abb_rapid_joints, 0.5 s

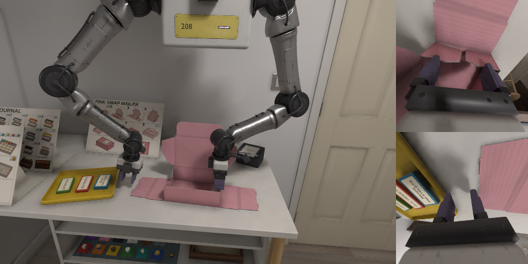R joints 22 46 -116 96 11 -57 -73, 78 -309 845, -4 -21 -98, 11 97 -21, 35. L joints -2 23 -71 97 7 -75 -29, 137 73 879, -3 1 -100, 99 -16 -3, 84. Torso joints 750. Base. Camera 911 -59 1401, -92 5 -38, 4 100 3
T_ROB_R: MoveAbsJ [22.5,45.6,-115.6,95.8,10.8,-57.4,-73.1], vmax, fine, tool0;
T_ROB_R: g_MoveTo 35.0;
T_ROB_L: MoveAbsJ [-1.9,23.4,-70.7,96.6,7.4,-75.0,-28.8], vmax, fine, tool0;
T_ROB_L: g_MoveTo 84.2;
Set_torso [749.5];
Set_base [0.0,0.0,0.0];

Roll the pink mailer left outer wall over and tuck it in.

T_ROB_R: MoveAbsJ [20.9,43.4,-115.0,90.8,10.9,-54.7,-72.2], vmax, fine, tool0;
T_ROB_L: MoveAbsJ [-1.7,22.8,-70.8,94.6,8.3,-73.8,-29.6], vmax, fine, tool0;
T_ROB_L: g_MoveTo 84.8;
Set_torso [748.7];
Set_base [0.0,0.1,0.0];
